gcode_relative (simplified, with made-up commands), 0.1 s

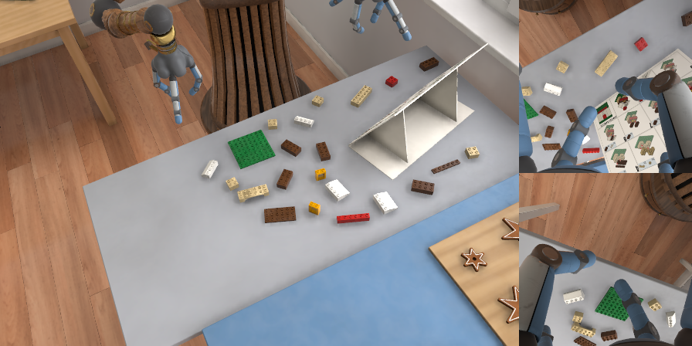R 559 -210 167, 0 0 -100, -1 100 0, 44, tips 0 -32 179, 146 0 158, 0 32 179, -146 0 158. L 475 411 295, 0 0 -100, -66 75 0, 44, tips 0 32 178, 143 0 160, 0 -32 179, -146 0 158. Base. Camera 1681 93 1197, -59 -5 -81, 5 99 -9

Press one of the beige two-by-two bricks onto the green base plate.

T1 G91 G1 X0.0 Y0.0 Z0.0 A0.0 B0.0 C0.0 S44.6
T2 G91 G1 X0.0 Y0.0 Z0.0 A0.0 B0.0 C0.0 S44.3
